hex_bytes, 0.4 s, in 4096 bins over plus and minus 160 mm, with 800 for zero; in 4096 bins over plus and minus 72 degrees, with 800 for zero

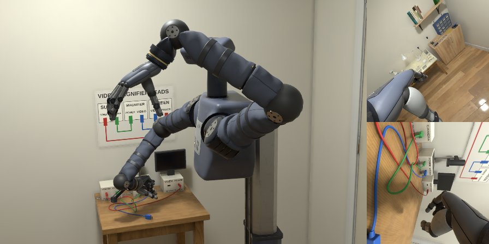R -161 793 2031, 78 61 15, -9 -12 99, 11, tips 14 28 124, 15 66 126, 6 43 74, -10 40 66, -21 39 59. L -127 222 1136, 0 100 0, 99 0 12, 96, tips 15 12 123, 21 -106 124, 4 -106 125, -13 -107 122, -28 -104 102. Base. Camera 880, -1 21 98, 100 3 0

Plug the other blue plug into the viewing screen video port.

93860775D9707C3923E22800800800800800800800800800800800800800800800800800800800800800000800800800800800800800800800800800800800800800800800800
